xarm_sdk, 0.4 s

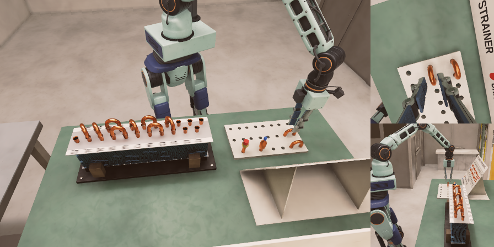R 595 214 78, -1 0 -100, 92 -39 -1, 27. Base. Camera 909 -430 713, -60 32 -73, 48 88 -1
arm.set_servo_cartesian([595.4, 213.9, 78.0, -179.5, 0.0, 67.2])
arm.set_gripper_position(165)
base.move(0.0, 0.0, 0.0)

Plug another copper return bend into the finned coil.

arm.set_servo_cartesian([594.8, 213.5, 59.0, -179.6, -0.1, 67.7])
base.move(-0.1, 0.0, 0.0)
